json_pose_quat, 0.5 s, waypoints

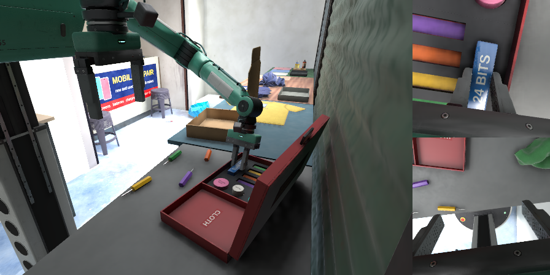R 419 -67 336, 0 0 -100, 0 -100 0, 110. L 571 300 29, -8 -27 -96, -96 29 0, 26. Base. Camera 723 -402 448, -33 85 -40, 93 36 -1
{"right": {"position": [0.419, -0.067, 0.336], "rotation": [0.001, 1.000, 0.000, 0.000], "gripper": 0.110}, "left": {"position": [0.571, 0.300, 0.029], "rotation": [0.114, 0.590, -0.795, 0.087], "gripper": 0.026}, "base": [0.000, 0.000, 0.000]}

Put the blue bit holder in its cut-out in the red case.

{"right": {"position": [0.419, -0.068, 0.336], "rotation": [0.000, 1.000, 0.000, 0.000]}, "left": {"position": [0.571, 0.300, 0.025], "rotation": [0.114, 0.590, -0.795, 0.089], "gripper": 0.041}}
